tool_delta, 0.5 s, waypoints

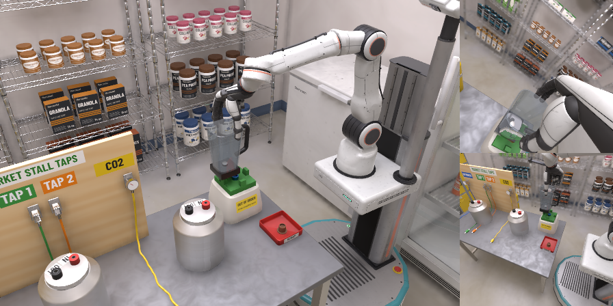R -10 728 1250, -1 100 -1, -53 0 85, 106, tips 22 4 177, 34 132 178, 9 131 178, -14 60 80, -31 59 72. Base. Camera 1120, 0 56 83, 100 0 0

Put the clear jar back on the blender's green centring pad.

R460494511500499499485t501532499i499483501m500483499r500500500l501500500 B500500500
